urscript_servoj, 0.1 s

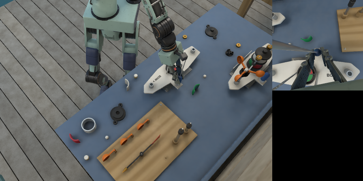R joints -41 24 10 119 7 11 -21, 353 424 104, 20 38 -90, 89 -45 1, 23. Torso joints 378. Base. Camera 926 315 1004, -46 -8 -88, -17 99 0
servoj([-0.7219, 0.4255, 0.1733, 2.0846, 0.1219, 0.1995, -0.3597])
rq_move(212)
set_torso([0.378])
set_base([0.000, 0.000, 0.0000])

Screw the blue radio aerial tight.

servoj([-1.0388, 0.4257, -0.1074, 2.0813, 0.0065, 0.2013, 0.0979])
rq_move(232)
set_base([0.000, 0.000, -0.0003])
